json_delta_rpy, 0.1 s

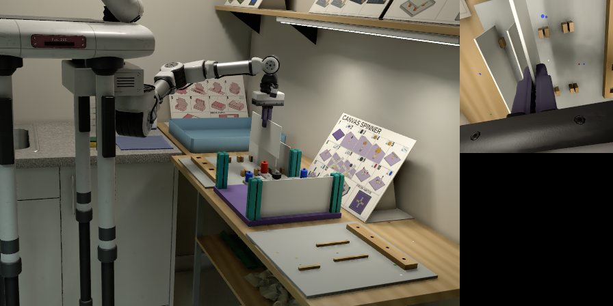R 778 81 211, 0 1 -100, -99 10 0, 2. Base. Camera -265 -1623 644, 45 85 -27, 89 -45 6

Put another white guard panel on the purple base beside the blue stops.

{"arm": {"position": {"x": 2.1, "y": -22.2, "z": 5.9}, "grip": 0.00}}
